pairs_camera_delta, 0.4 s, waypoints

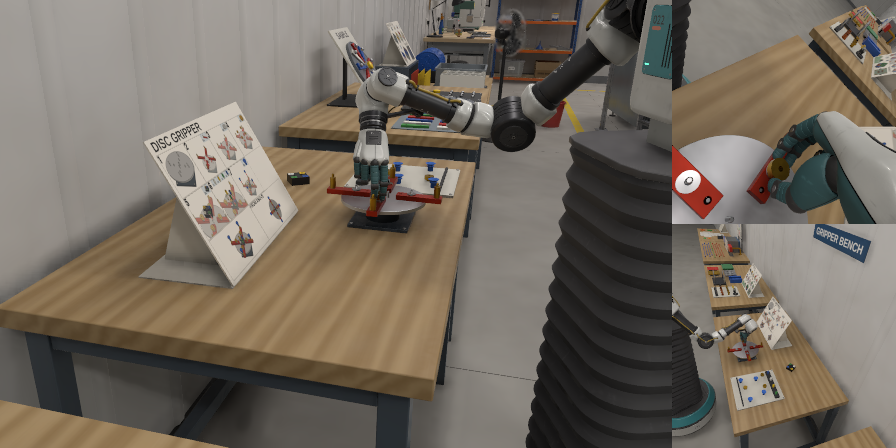R 95 -71 1332, 0 93 37, -6 37 -93, 19, tips 15 30 124, 24 64 125, 6 63 125, -10 40 63, -21 39 58. Base. Camera 1327, 1 -93 -36

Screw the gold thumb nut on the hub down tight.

position x=+0 y=+0 z=+0 rotation rx=-0.5 ry=+47.9 rz=+19.2 grip=-15 thumb thumb_x=+2 thumb_y=+14 thumb_z=-4 index index_x=-1 index_y=-7 index_z=-1 middle middle_x=+0 middle_y=-8 middle_z=-3 ring ring_x=+0 ring_y=+0 ring_z=-4 little little_x=+1 little_y=+1 little_z=-3 | base forward=+0 left=+0 turn_left=+0.0
